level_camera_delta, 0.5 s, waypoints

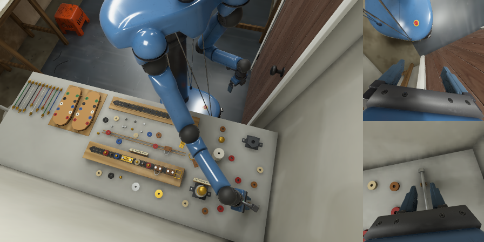R 275 1091 -30, 55 82 -16, -28 0 -96, 34. L 309 1198 689, 0 100 0, 80 0 59, 94. Base. Camera 1953, -4 94 35, 100 4 0

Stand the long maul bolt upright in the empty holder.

R499539500500501499500 L500500500 B500500500
